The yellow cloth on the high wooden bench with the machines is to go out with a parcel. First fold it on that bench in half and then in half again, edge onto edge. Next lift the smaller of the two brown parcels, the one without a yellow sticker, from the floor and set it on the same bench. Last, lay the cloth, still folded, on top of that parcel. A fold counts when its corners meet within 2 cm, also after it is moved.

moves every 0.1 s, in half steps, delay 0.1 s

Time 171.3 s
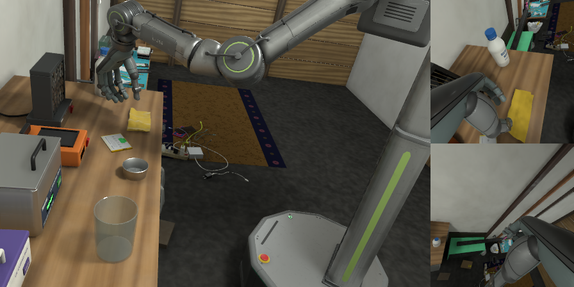C529 R513401618500600500413500550114t518487647i525624648m505625649r485625645l467623622e592411607 L455617512537592490574464443040t518473648i525416649m505415649r485415645l467412630e529564465

L510494494513536518500
L510494494513538518500
L510494494513538520500
L510494494513538518500
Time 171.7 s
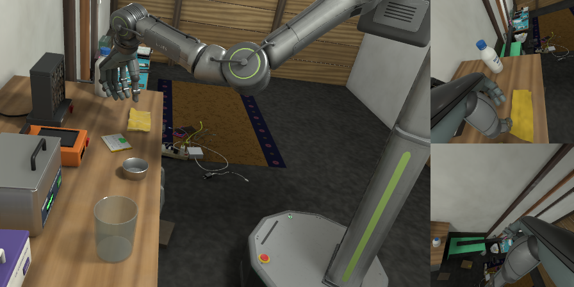C529 R513401618500600500413500550114t518487647i525624648m505625649r485625645l467623622e592411607 L456617511525596490562477425040t518473648i525416649m505415649r485415645l467412630e532565459

L508494494513538518500
L508494494513538518500
L508494494513538518500
L508494494513536518500
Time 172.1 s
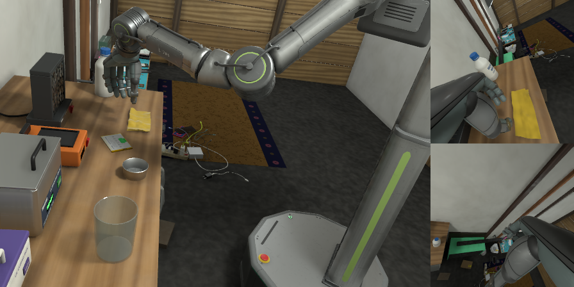C529 R513401618500600500413500550114t518487647i525624648m505625649r485625645l467623622e592411607 L456616510511599494545489411040t518473648i525416649m505415649r485415645l467412630e534566454

L508496494512532516500
L508496496510526514500
L506496498506518508500
hold
